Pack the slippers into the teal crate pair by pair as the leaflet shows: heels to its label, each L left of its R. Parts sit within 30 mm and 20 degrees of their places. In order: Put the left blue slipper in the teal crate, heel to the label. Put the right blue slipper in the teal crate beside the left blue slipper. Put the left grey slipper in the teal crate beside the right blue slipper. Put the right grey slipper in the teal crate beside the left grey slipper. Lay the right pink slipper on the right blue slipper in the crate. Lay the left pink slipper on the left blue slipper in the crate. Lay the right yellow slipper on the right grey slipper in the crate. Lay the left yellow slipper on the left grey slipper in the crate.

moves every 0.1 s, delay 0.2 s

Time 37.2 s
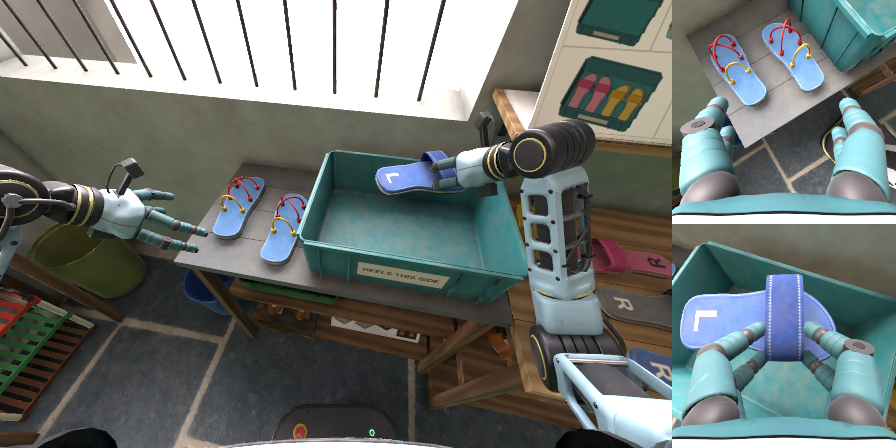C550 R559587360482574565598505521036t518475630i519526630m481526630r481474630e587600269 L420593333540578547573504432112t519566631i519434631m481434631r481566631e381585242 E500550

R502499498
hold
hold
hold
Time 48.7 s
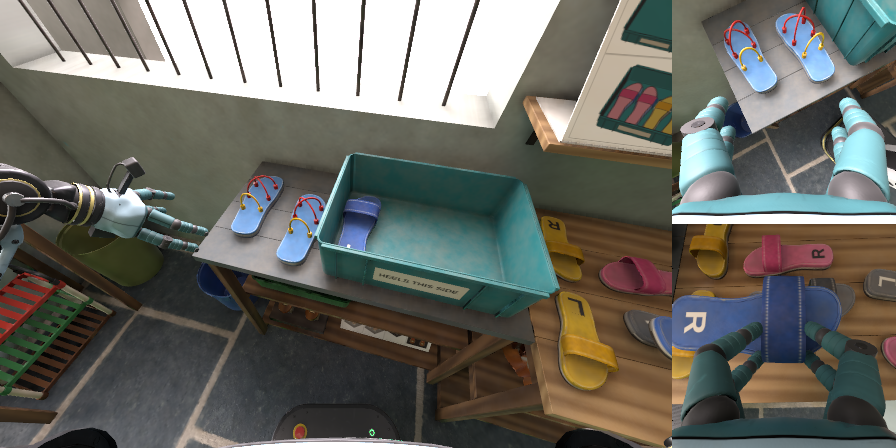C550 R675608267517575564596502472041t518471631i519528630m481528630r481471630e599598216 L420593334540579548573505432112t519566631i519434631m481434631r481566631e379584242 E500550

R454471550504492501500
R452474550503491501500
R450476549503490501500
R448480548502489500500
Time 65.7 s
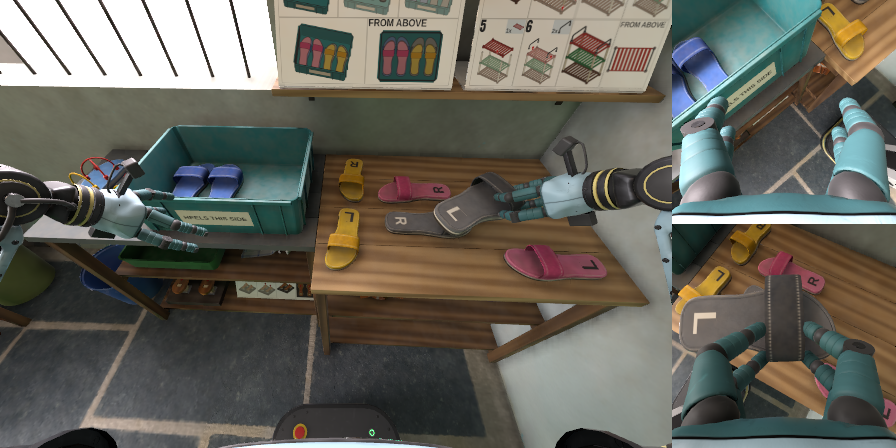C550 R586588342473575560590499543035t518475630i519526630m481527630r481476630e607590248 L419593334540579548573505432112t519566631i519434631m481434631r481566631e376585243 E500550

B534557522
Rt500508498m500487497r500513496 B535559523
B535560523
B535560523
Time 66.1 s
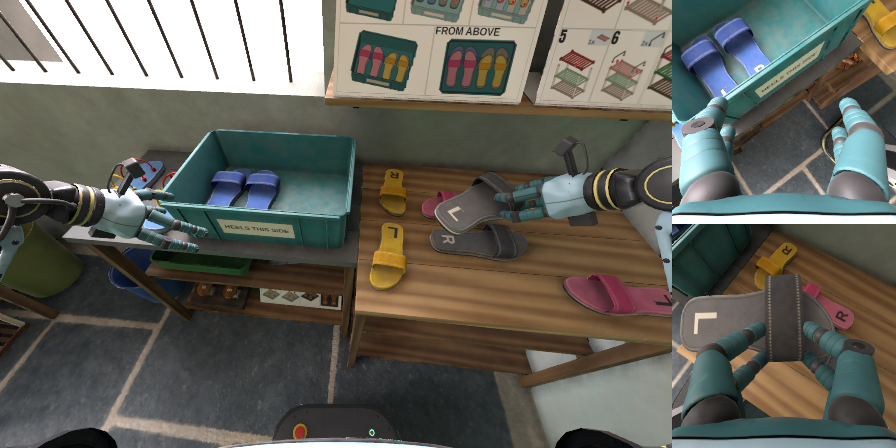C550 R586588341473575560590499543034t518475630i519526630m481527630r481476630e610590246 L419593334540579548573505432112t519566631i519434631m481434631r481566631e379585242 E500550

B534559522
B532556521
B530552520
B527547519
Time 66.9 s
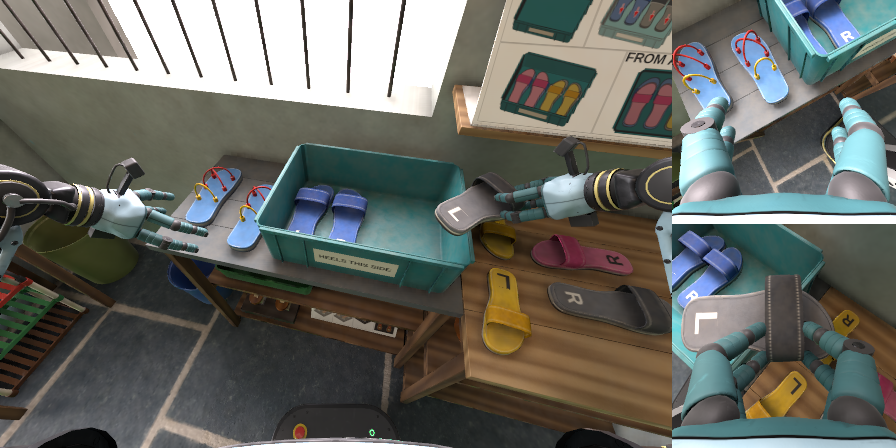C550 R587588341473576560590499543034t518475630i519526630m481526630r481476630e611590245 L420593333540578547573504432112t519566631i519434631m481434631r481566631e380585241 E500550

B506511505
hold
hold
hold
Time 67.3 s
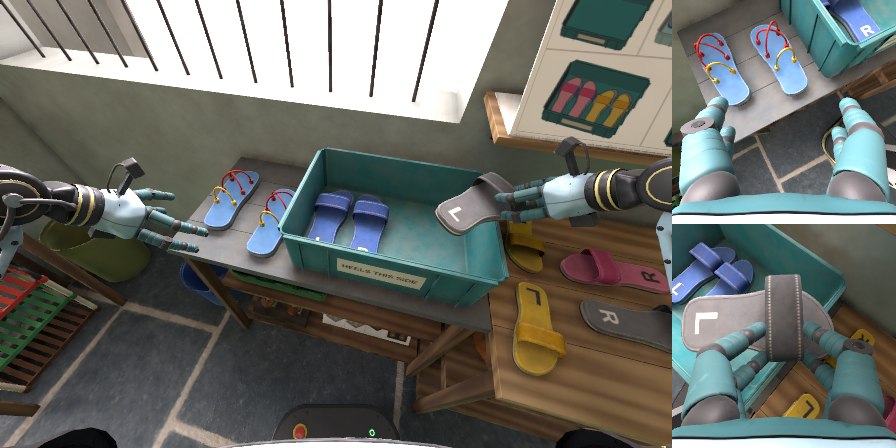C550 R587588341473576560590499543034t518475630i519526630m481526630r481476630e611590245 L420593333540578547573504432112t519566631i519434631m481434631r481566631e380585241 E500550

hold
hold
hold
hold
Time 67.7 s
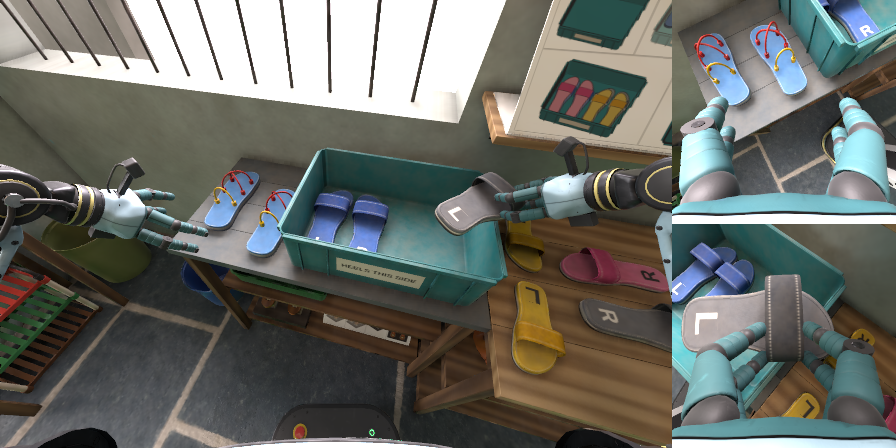C550 R586588341473575560590499543034t518475630i519525630m481526630r481476630e610590246 L419593334540579548573505432112t519566631i519434631m481434631r481566631e379585242 E500550

hold
hold
hold
R491503508503494497500
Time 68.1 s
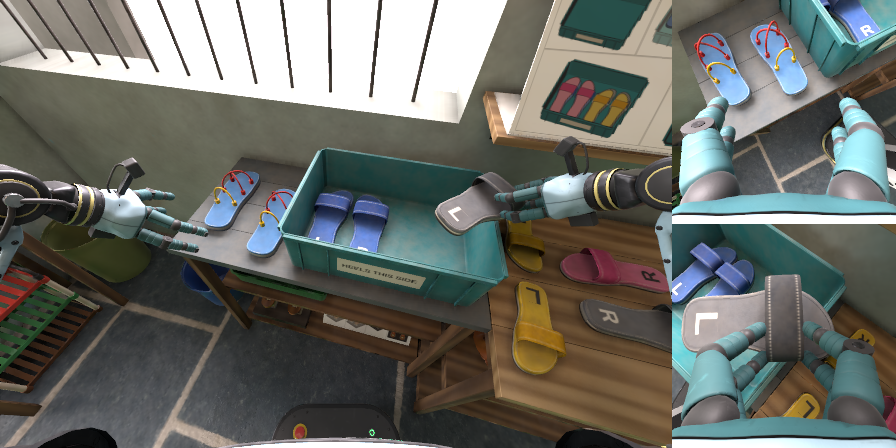C550 R586588341473575560590499543034t518475630i519525630m481526630r481476630e610590246 L420593333540579548573505432112t519566631i519434631m481434631r481566631e379585242 E500550

R481507518505486494500
R471515528507478491500
R465521532508474489500
R463528532508471489500
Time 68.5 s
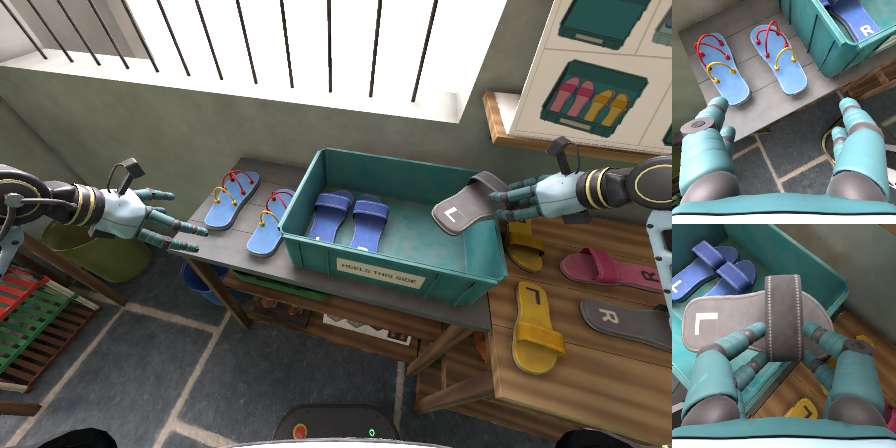C550 R584589344471575560587495548034t518476630i519525630m481526630r481476630e610590248 L420593334540579548573505432112t519566631i519434631m481434631r481566631e379585242 E500550

R463533529507470489500
R465539526505470489500
R467544523504470490500
R469549521501473492500
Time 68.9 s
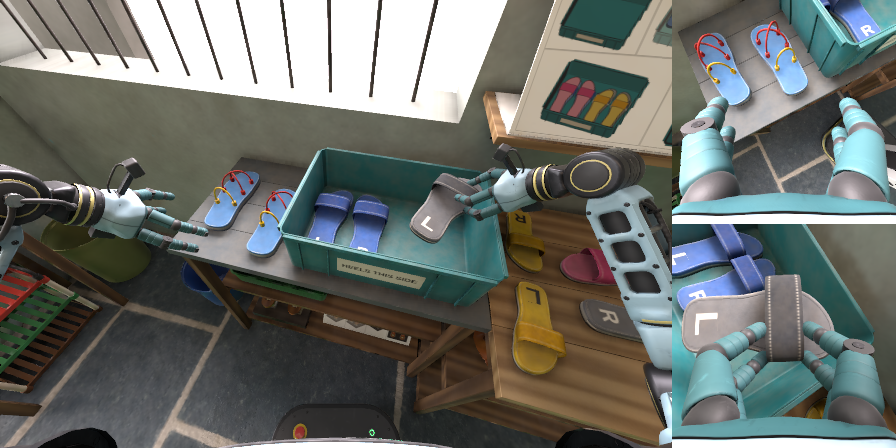C550 R571598355462575554565480573034t518475630i519525630m481526630r481476630e607590257 L420593333540579548573505432112t519566631i519434631m481434631r481566631e379585242 E500550

R472552519497476495500
R480551516491483498500
R488546514486489501500
R495538511485495503500
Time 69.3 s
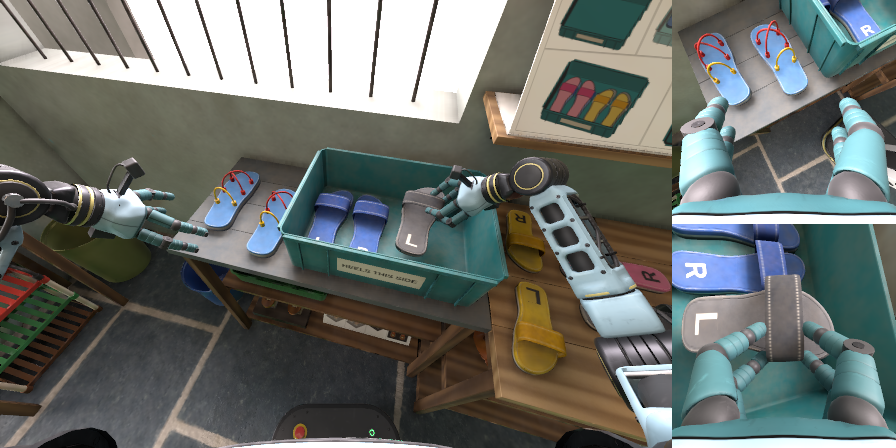C550 R560615363454579541536474590034t518475630i519525630m481526630r481476630e600592268 L420593333540579548573505432112t519566631i519434631m481434631r481566631e379585242 E500550

R499529509485498503500
R501521506488500502500
R501514504490500502500
R501508502
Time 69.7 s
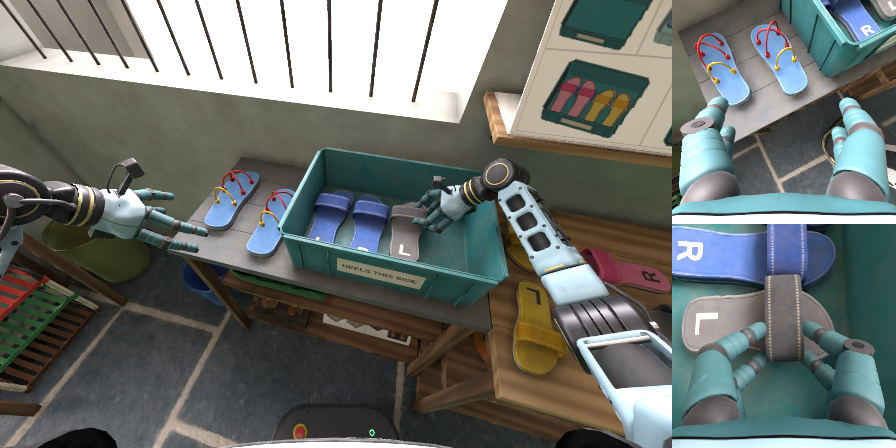C550 R557629367449582524527489596034t518475630i519525630m481526630r481476630e591590279 L420593333540579548573505432112t519566631i519434631m481434631r481566631e379585241 E500550

hold
hold
hold
hold
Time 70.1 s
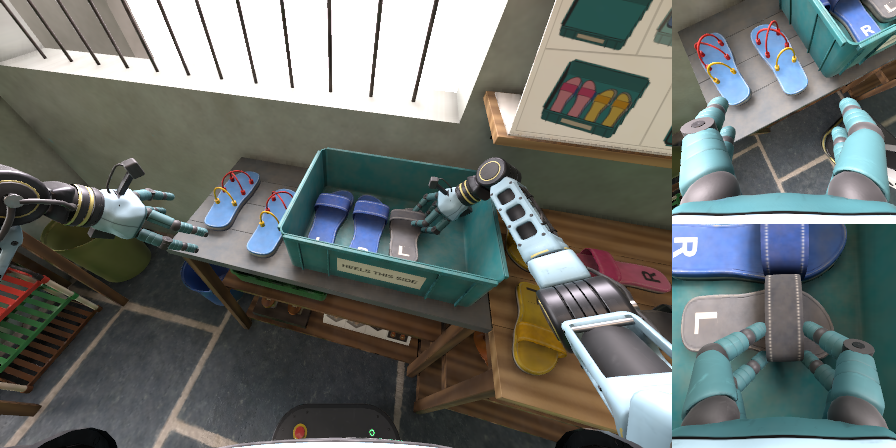C550 R558634369447583515527500596034t518476630i519525630m481526630r481476630e587588284 L420593333540579548573505432112t519566631i519434631m481434631r481566631e379585241 E500550

Rt500504499i500493498m500494498r500507498
Rt500499500i500501500m500501500r500499500
R500498498t500498500i500502500m500502500r500498500
R500497498t500496500i500504500m500504500r500496500
R500497499t500489500i500510500m500510500r500488500
R500496499t500477501i500525500m500525500r500476501
R500492497504500499500t500474501i500527500m500526501r500473501
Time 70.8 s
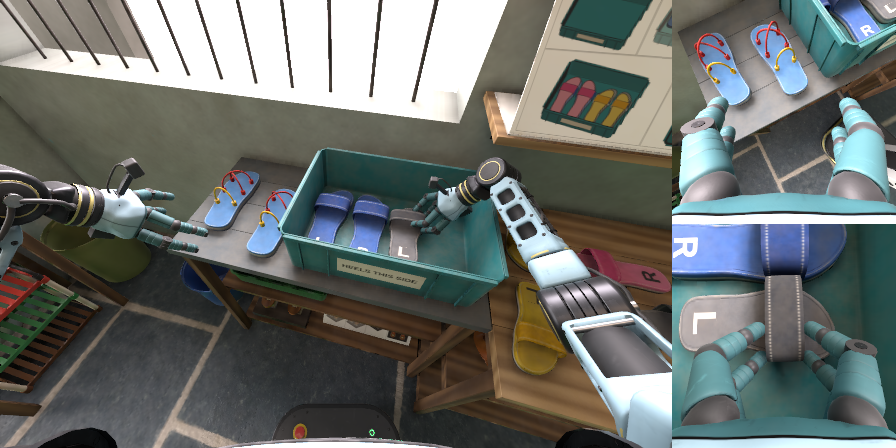C550 R557634369447583515527500596040t518472630i519529630m481529630r481473630e587588283 L420593333540579548573505432112t519566631i519434631m481434631r481566631e379585241 E500550

R500486494508500498500i500520500m500519500
R500477490513500496500m500509500
R500469486517500496500
R503462480521501496500
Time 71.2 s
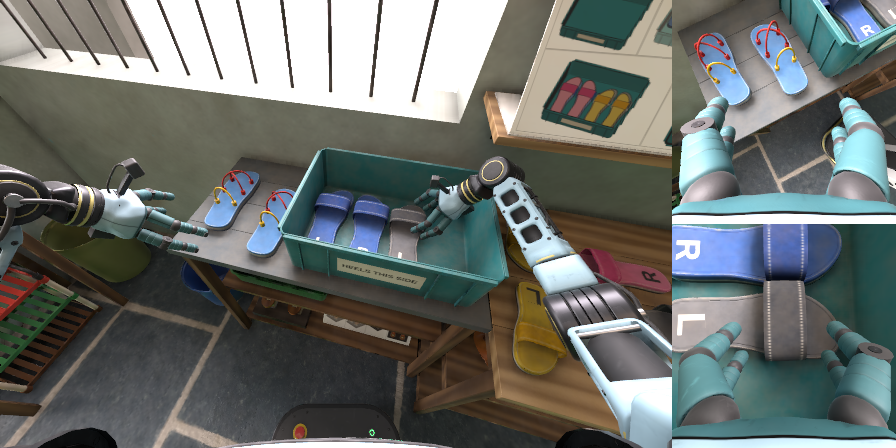C550 R557630368448583520527494596092t518446631i519554631m481554631r481447631e589589281 L420593333540579547573504432112t519566631i519434631m481434631r481566631e380585241 E500550

R506459474522500496500
R511455467519499494500
R515454462515498493500
R519453458511496491500
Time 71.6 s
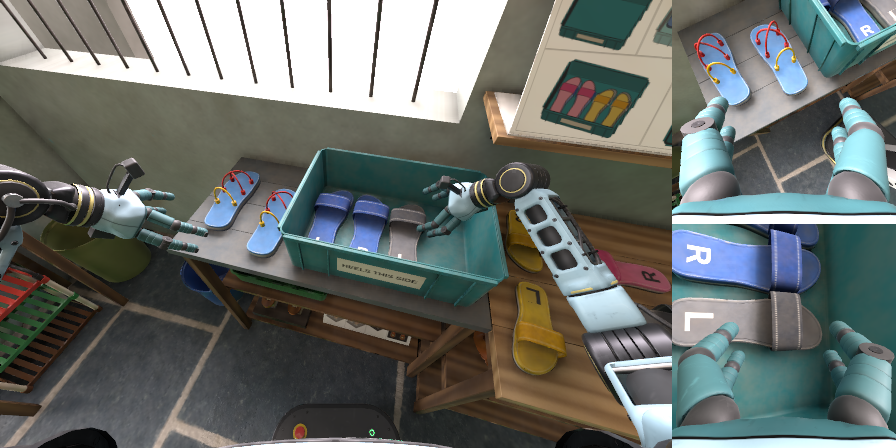C550 R559617362454579540527469591095t518445631i519555631m481555631r481445631e598592268 L420593333540578547573504432112t519566631i519434631m481434631r481566631e379585241 E500550

R520453456508493489500
R521453456506491486500
R521455457504490485500
R518462463503491486500
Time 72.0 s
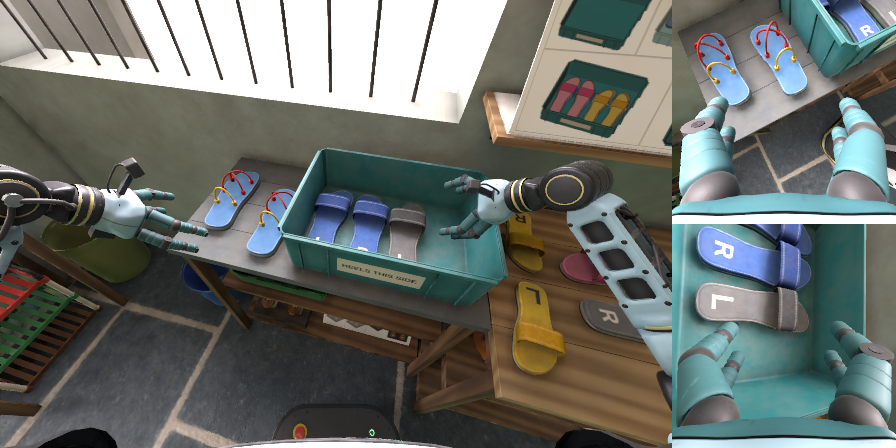C550 R564603350460577549520455587095t518445631i519555631m481555631r481445631e610587255 L420593333540578548573504432112t519566631i519434631m481434631r481566631e379585242 E500550

R514471471502493489500
R509483482501495493500
hold
hold
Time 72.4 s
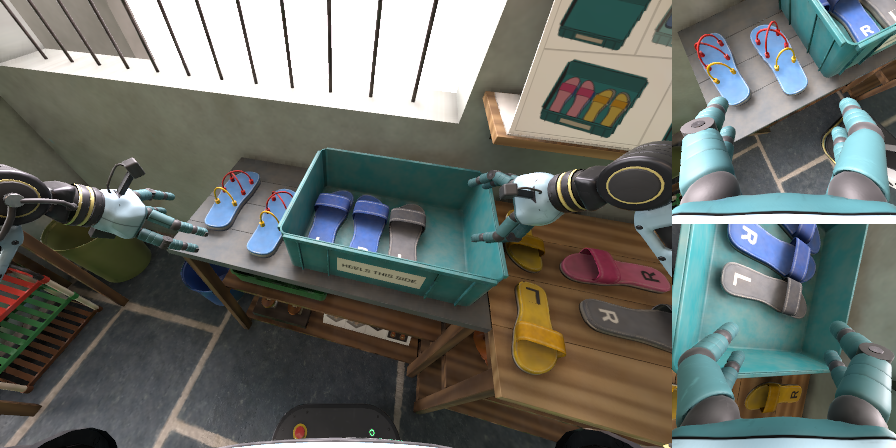C550 R571590337468581550503448586095t518445631i519556631m481555631r481445631e618578247 L420593334540578548573505432112t519566631i519434631m481434631r481566631e379585242 E500550

hold
hold
hold
B497495495
B491487486
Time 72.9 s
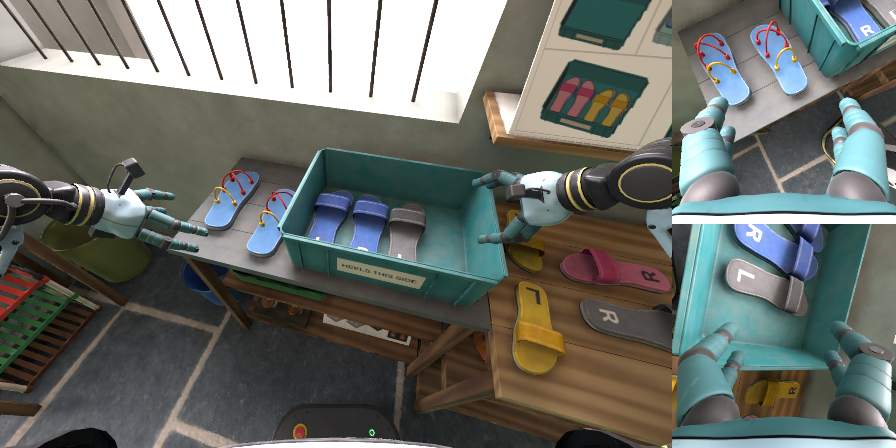C550 R572588335469581549500448586095t518445631i519556631m481555631r481445631e618576246 L420593334540579548573505432112t519566631i519434631m481434631r481566631e379585242 E500550

B484478476
B478470467
B472462458
B467456451
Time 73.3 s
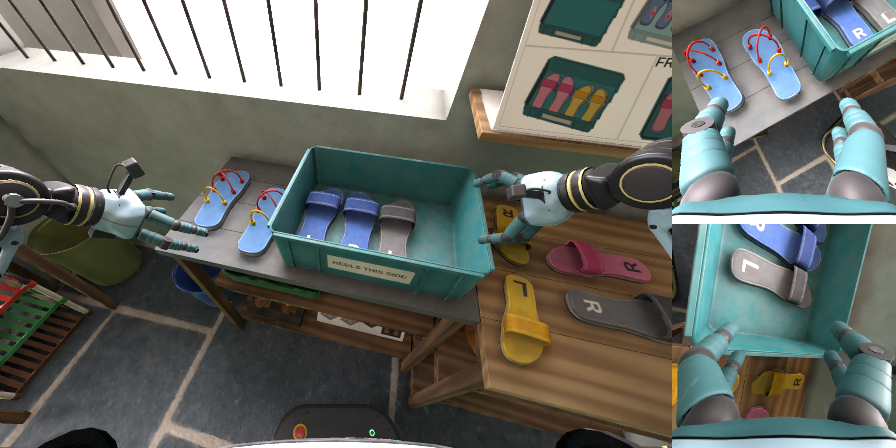C550 R572588334470582549499449586095t518445631i519556631m481555631r481445631e620576244 L420593333540578547573504432112t519566631i519434631m481434631r481566631e381585241 E500550

B463452446
B461449442
B459447440
B459447440
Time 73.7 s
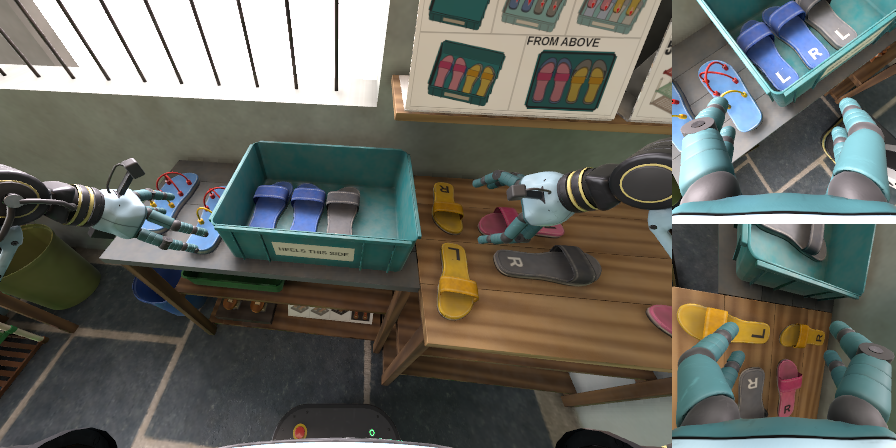C550 R572588334469582549500448586095t518445631i519556631m481555631r481445631e618576245 L420593333540579547573504432112t519566631i519434631m481434631r481566631e379585241 E500550

B460449441
B462451445
B466455450
B471461456
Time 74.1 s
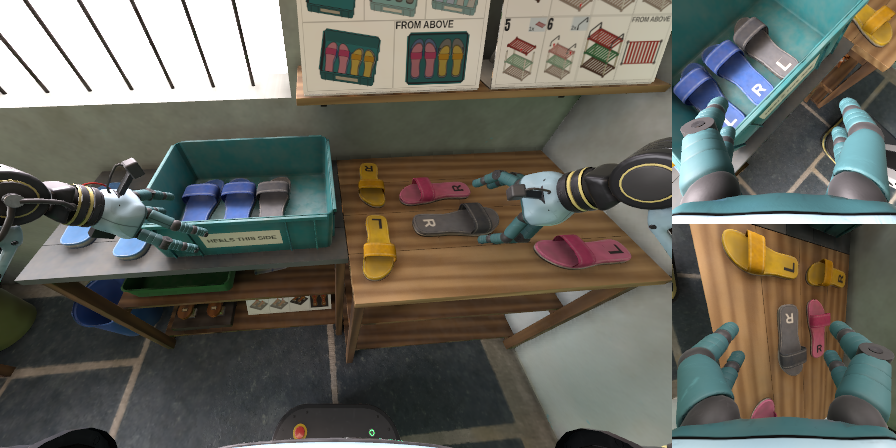C550 R572588335469581549500448586095t518445631i519556631m481555631r481445631e618576245 L419593333540579548573505432112t519566631i519434631m481434631r481566631e379585242 E500550

B476469464
B482476474
B489485483
B497493492
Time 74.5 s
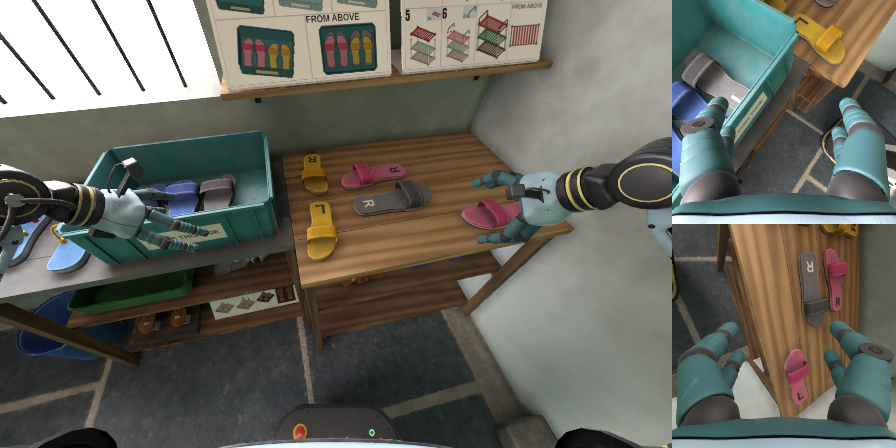C550 R571588335469581549500448586095t518445631i519556631m481555631r481445631e617576246 L419592334539579548573505432112t519566631i519434631m481434631r481566631e378585242 E500550

B505495495
B513488491
B522479483
B530470476
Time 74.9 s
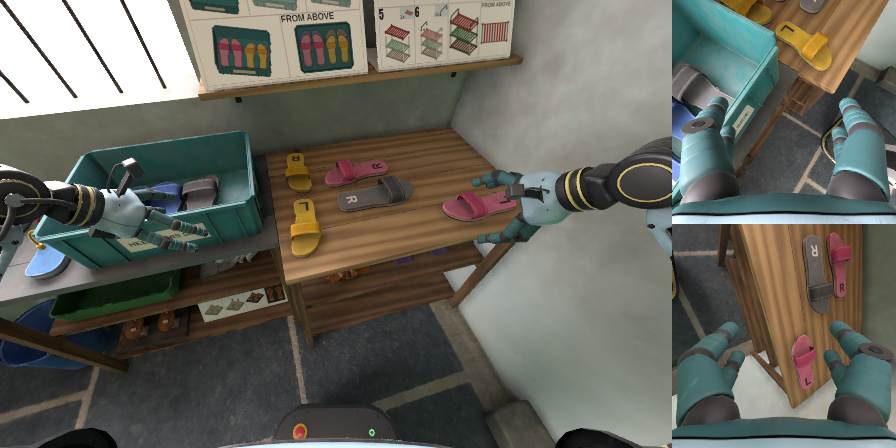C550 R571588335469581549500448585095t518445631i519556631m481555631r481445631e618576247 L419593334539578548573505432112t519566631i519434631m481434631r481566631e379585244 E500550

B536463470
B541458466
B544455464
B545454463
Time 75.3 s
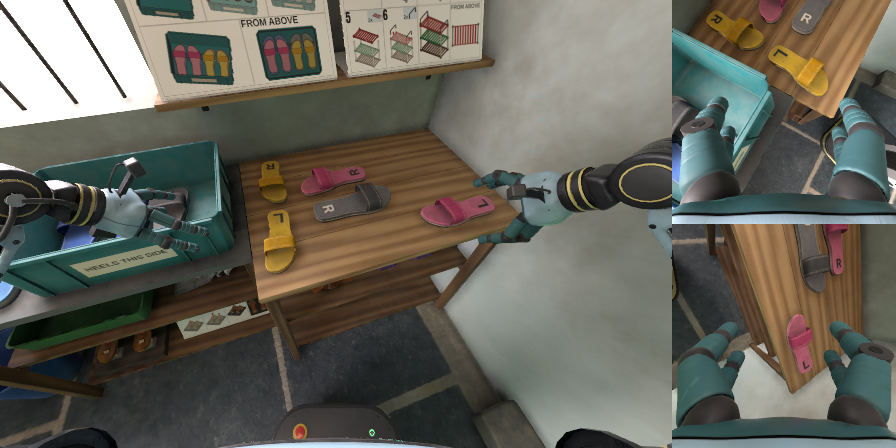C550 R572588335470582549500448586095t518445631i519556631m481555631r481445631e622577247 L420593334540578548573505432112t519566631i519434631m481434631r481566631e383585246 E500550

B544455464
B541458466
B536463470
B530470475
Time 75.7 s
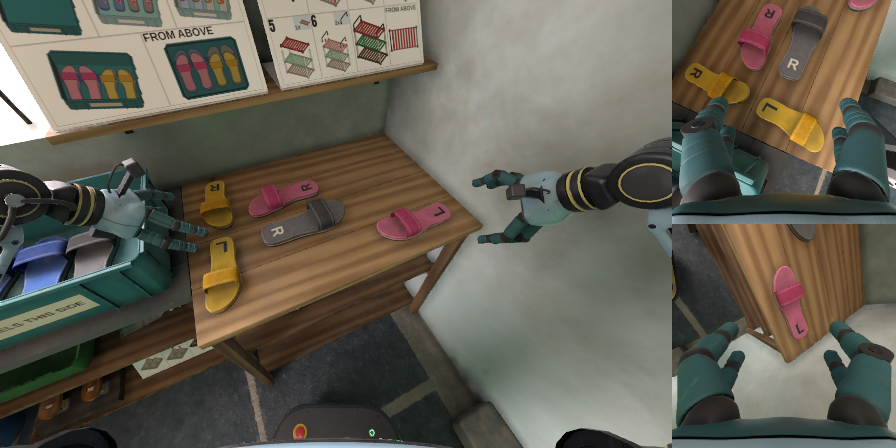C550 R572588335469582549500448586095t518445631i519556631m481555631r481445631e618576245 L420593333540579547573504432112t519566631i519434631m481434631r481566631e379585241 E500550

B522478482
B513487489
hold
hold
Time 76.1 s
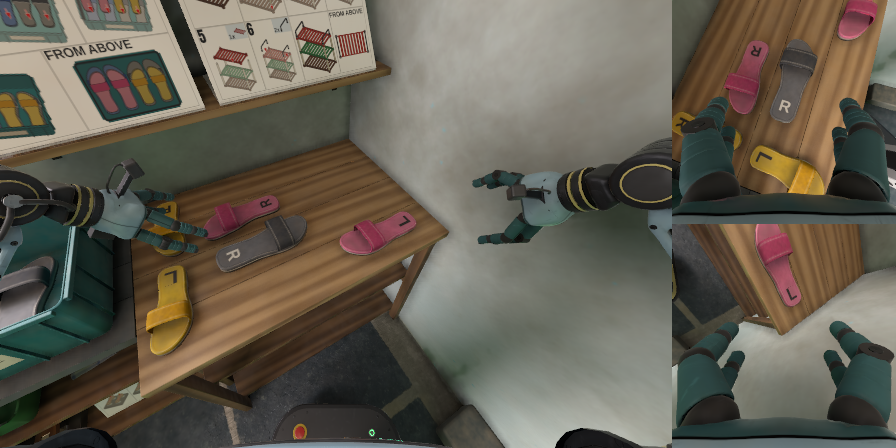C550 R571588334469582549500449586095t518445631i519556631m481555631r481445631e618576245 L419593333539579547573505432112t519566631i519434631m481434631r481566631e379585242 E500550

hold
hold
hold
hold
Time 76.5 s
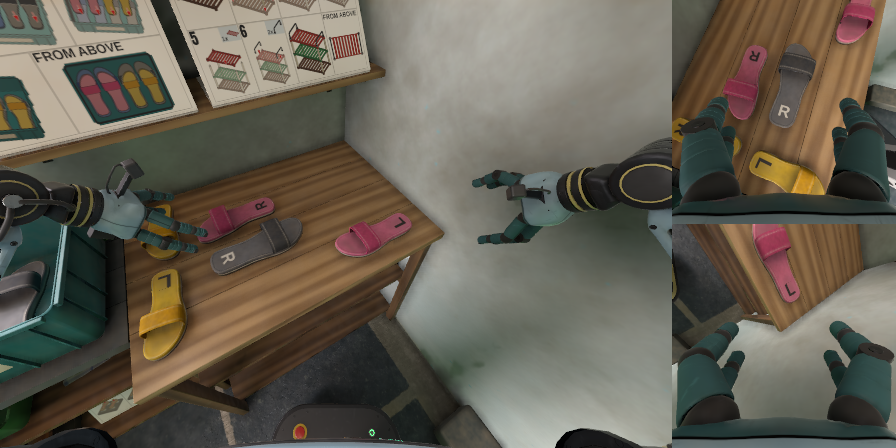C550 R572587335469581549500448586095t518445631i519556631m481555631r481445631e619577246 L420593333540578548573505432112t519566631i519434631m481434631r481566631e380585242 E500550

hold
hold
L505504507496494495500t500492500i500508500m500508500r500492500
L512509517491488489500t500495501i500507502m500507502r500493502
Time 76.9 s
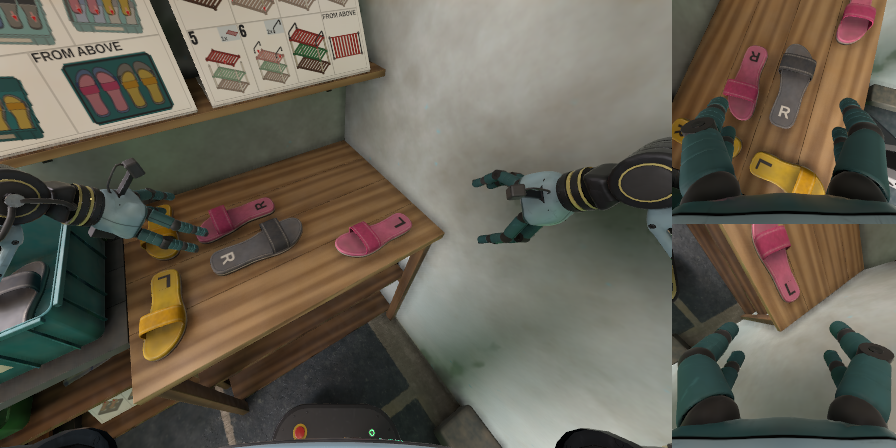C550 R572588335469582549500448586095t518445631i519556631m481555631r481445631e618576245 L420593333540579548573505432112t519566631i519434631m481434631r481566631e379585242 E500550

L519515527485482484500t500484504i500525505m500525505r500475505
L523518534481478481500t500496499i500504499m500504499r500496499e512507538
L525521537478476480500t500499499i500500498m500500498r500500498e520512545
L527522539476475481500t500503498i500494497m500494497r500506497e527515548
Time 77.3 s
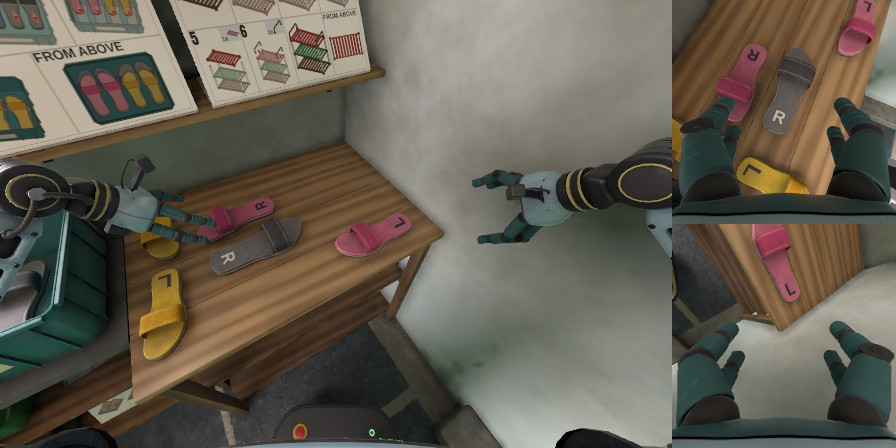C550 R572588335469582549500448586095t518445631i519556631m481555631r481445631e618576246 L423596339542579545580491441100t519559632i519443633m481443633r481557633e379584247 E500550

L529523539474475484500t500493501i500509501m500509501r500491501e532511551
L531523539472475488500t500479501i500531500m500531500r500469500e537507554
L531523536471475495500t500497501i500505501m500505501r500495501
L531522532469475501500t500507498i500491498m500491498r500509498
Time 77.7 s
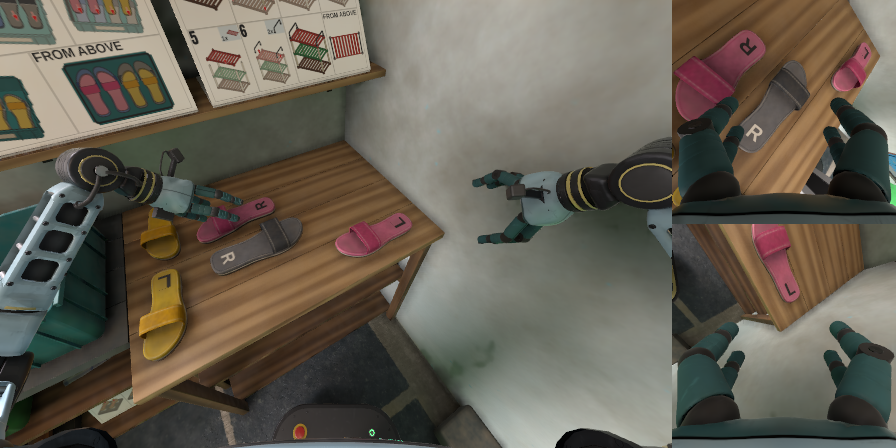C550 R572588335469582549500448586095t518445631i519556631m481555631r481445631e618576245 L431602350548580536587462468096t519557632i519444632m481444632r481556632e388588263 E500550

L529520526469476509500
L527518520469477515500
L524515513471479521500
L520511507474481523500
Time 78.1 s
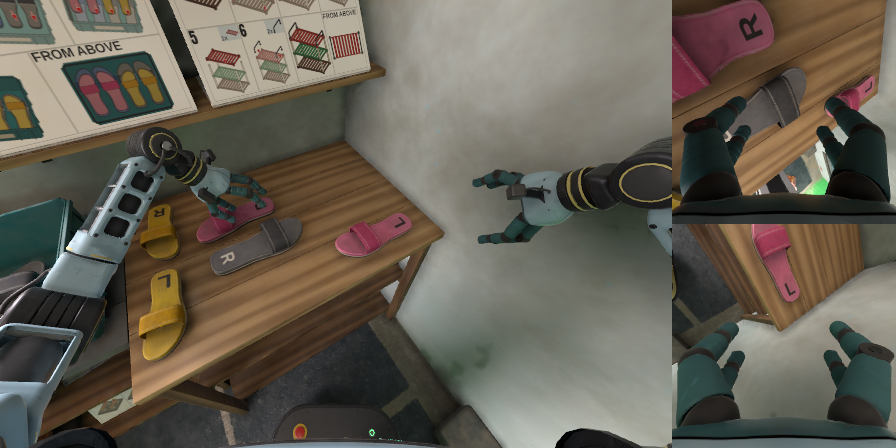C550 R572588335469582549500448586095t518445631i519556631m481555631r481445631e618576245 L441611362545587519587453510083t519552632i519452633m481452633r481548633e402586282 E500550

L515507503479485522500
L510504500485489519500
L506502499491494512500
hold
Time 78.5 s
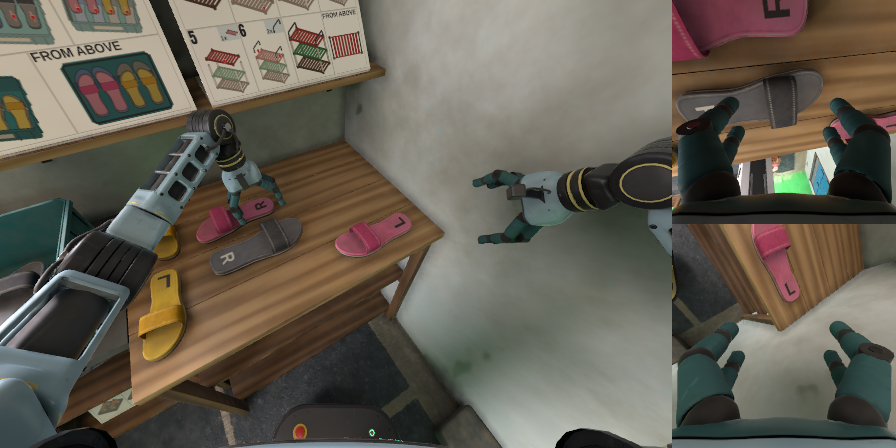C550 R572588334469582549500448586095t518445631i519556631m481555631r481445631e618576245 L449617366519598492588486546094t519556631i519445631m481445631r481555631e418576297 E500550

L500499499499499502500
hold
hold
L501519497t500493500i500505500m500505500r500495500
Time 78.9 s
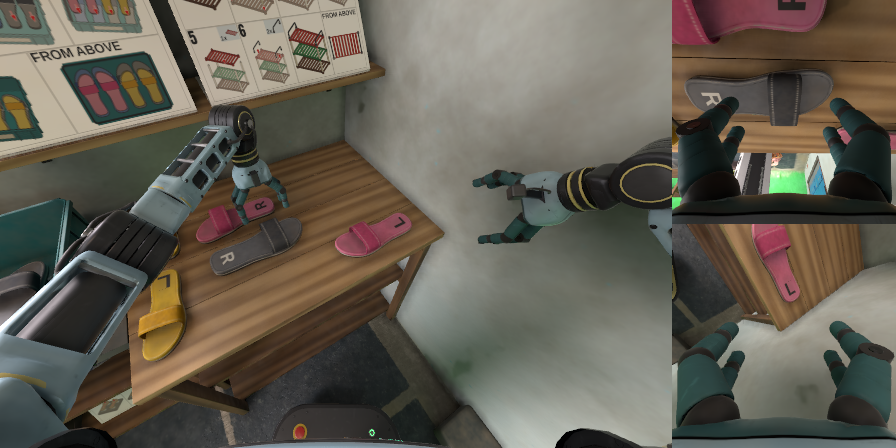C550 R572588334469582549500448586095t518445631i519556631m481555631r481445631e618576245 L450618366509598485586500551095t519556631i519445631m481445631r481555631e425571300 E500550

L502538495t500487500i500511500m500511500r500489500
L501545494t500487500i500511500m500511500r500489500
L501538495t500488500i500511500m500511500r500489500
L500523496t500488500i500511500m500511500r500489500
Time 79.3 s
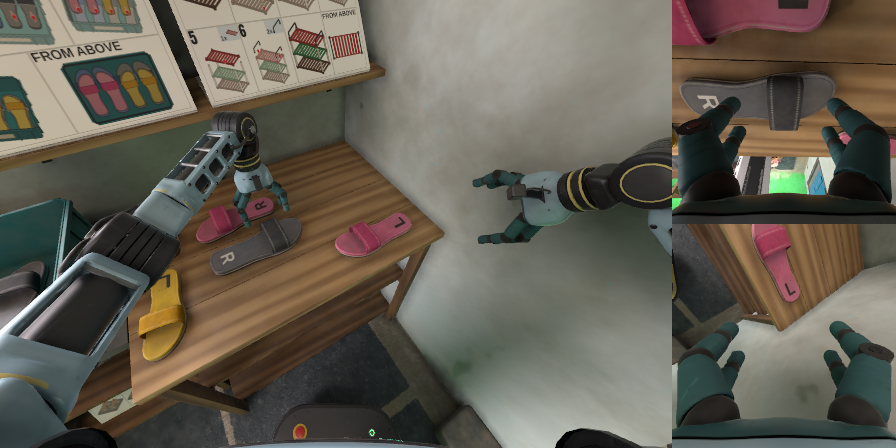C550 R572588334469582549500448586095t518445631i519556631m481555631r481445631e618576245 L450623366509598485586500551085t519550631i519449631m481449631r481551631e425573300 E500550

Lt500488500i500511500m500511500r500489500
L499502498501500501500t500488500i500511500m500511500r500489500
Lt500496501i500512500m500512500r500488500
Lt500499500i500508500m500508500r500492500
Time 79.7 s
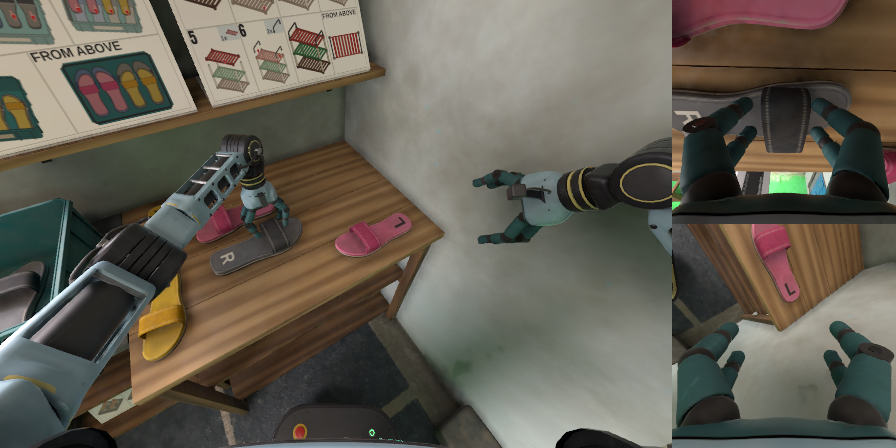C550 R572588334469582549500448586095t518445631i519556631m481555631r481445631e618576245 L451633364509598485586500551057t519535631i519462631m481462631r481538631e426577298 E500550

Lt500497499i500505499m500504499r500496499
Lt500490497i500510497m500510497r500491497
Lt500486497i500516496m500516496r500484496
Li500517496r500484496
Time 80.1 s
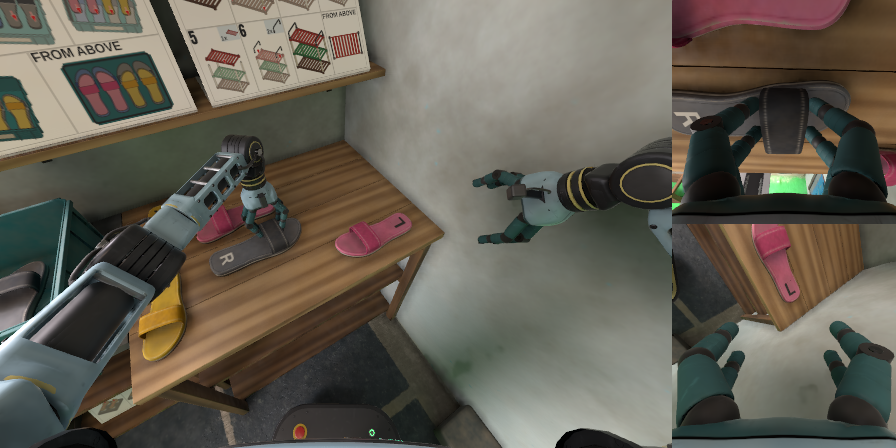C550 R572588334469582549500448586095t518445631i519556631m481555631r481445631e618576245 L451633364508599486586500551047t519531631i519468632m481468632r481531632e426577298 E500550

hold
Lt500489498m500516496r500487497
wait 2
L499498498
hold
